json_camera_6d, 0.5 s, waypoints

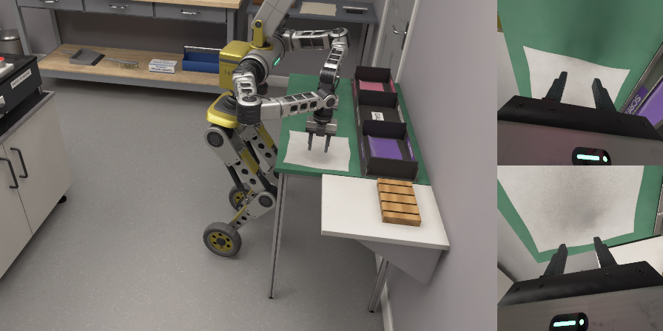R 264 -68 1712, -4 81 58, 98 14 -13, 50. L 302 -180 1872, -4 81 58, 98 14 -13, 48. Base. Camera 1002, 4 -81 -58
{"right": {"position": [0.264, -0.068, 1.712], "rotation": [0.189, -0.568, 0.801, 0.981, 0.139, -0.133], "gripper": 0.050}, "left": {"position": [0.302, -0.180, 1.872], "rotation": [0.190, -0.564, 0.804, 0.981, 0.139, -0.135], "gripper": 0.048}, "base": [0.000, 0.000, 0.000]}

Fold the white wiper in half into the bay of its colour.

{"right": {"position": [0.264, -0.017, 1.741], "rotation": [0.191, -0.568, 0.801, 0.981, 0.141, -0.133], "gripper": 0.050}, "left": {"position": [0.300, -0.131, 1.902], "rotation": [0.190, -0.564, 0.804, 0.981, 0.139, -0.134], "gripper": 0.048}, "base": [0.000, 0.000, 0.000]}
